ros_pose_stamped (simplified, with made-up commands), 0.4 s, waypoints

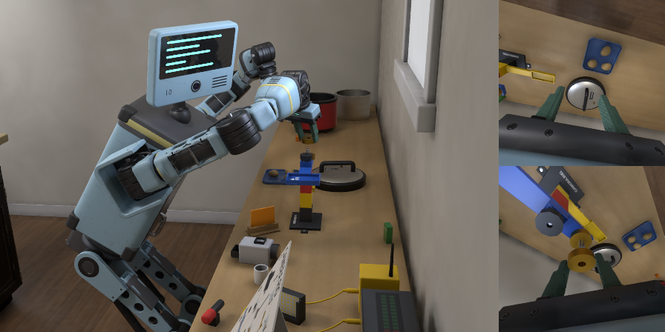R 537 66 272, 19 32 -93, -86 50 0, 45. L 402 323 300, 21 -1 -98, -1 100 -1, 58. Base. Camera 650 -1683 792, -16 93 -33, 99 16 -3
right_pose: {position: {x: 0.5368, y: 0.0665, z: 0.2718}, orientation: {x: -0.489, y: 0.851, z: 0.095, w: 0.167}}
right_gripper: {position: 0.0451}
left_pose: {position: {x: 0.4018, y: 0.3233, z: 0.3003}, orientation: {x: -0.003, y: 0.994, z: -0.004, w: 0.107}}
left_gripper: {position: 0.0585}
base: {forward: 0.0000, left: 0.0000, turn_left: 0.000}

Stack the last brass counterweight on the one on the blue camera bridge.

right_pose: {position: {x: 0.5364, y: 0.0655, z: 0.2659}, orientation: {x: -0.489, y: 0.850, z: 0.095, w: 0.167}}
right_gripper: {position: 0.0329}
left_pose: {position: {x: 0.4018, y: 0.3229, z: 0.3001}, orientation: {x: -0.003, y: 0.994, z: -0.004, w: 0.107}}
base: {forward: 0.0001, left: -0.0001, turn_left: 0.000}
